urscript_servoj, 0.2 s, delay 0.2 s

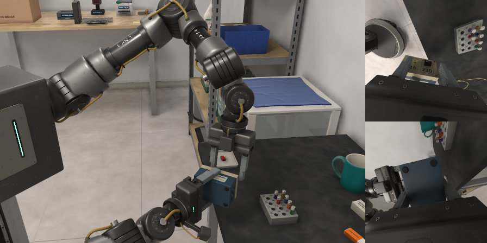R joints 56 -18 -75 63 -11 4 -40, 484 388 113, 9 100 0, 0 0 -100, 70. L joints -37 134 24 104 -53 31 59, 495 433 135, 2 -13 -99, 98 19 0, 69. Torso joints 617. Camera 858 -208 665, -56 69 -46, 78 63 0
servoj([0.9842, -0.3151, -1.3044, 1.0957, -0.1968, 0.0724, -0.7008]) # right
rq_move(93) # right
servoj([-0.6533, 2.3343, 0.4179, 1.8089, -0.9176, 0.5496, 1.0343]) # left
rq_move(95) # left
set_torso([0.617])

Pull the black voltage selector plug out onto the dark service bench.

servoj([0.9836, -0.3133, -1.3041, 1.1018, -0.1937, 0.0719, -0.7025]) # right
rq_move(116) # right
servoj([-0.7053, 2.3433, 0.4288, 1.7937, -0.8878, 0.5270, 1.0449]) # left
rq_move(185) # left
